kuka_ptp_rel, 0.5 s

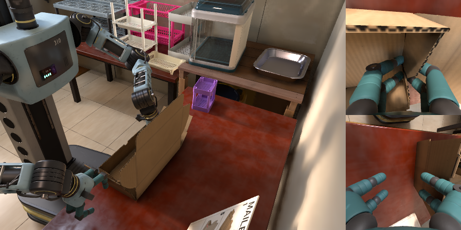R joints 29 75 -39 106 98 -70 -60, 439 -294 694, 8 45 -89, 15 87 46, 59, tips 19 -37 120, 19 38 120, -19 38 120, -19 -38 120. L joints 57 20 -75 89 38 -92 -36, 520 71 635, 32 15 -94, 14 97 20, 0, tips 19 7 129, 19 -5 129, -19 -5 130, -19 7 131. Torso joints 502. Base. Camera 796 -640 1352, -25 75 -61, 94 34 2

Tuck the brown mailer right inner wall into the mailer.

R: PTP_REL {A1 -1.25, A2 0.52, A3 0.31, A4 0.18, A5 1.75, A6 1.88, A7 -1.20}
R: GRIP(59.7)
R: SET_thumb({thumb_x 0.0, thumb_y -1.0, thumb_z 1.0})
R: SET_index({index_x 0.0, index_y 1.4, index_z 0.8})
R: SET_middle({middle_x 0.0, middle_y -0.1, middle_z 1.3})
R: SET_ring({ring_x 0.0, ring_y -0.4, ring_z 1.5})
L: GRIP(0.4)
L: SET_index({index_x 0.0, index_y -1.0, index_z 1.1})
L: SET_ring({ring_x 0.0, ring_y -0.2, ring_z -1.0})
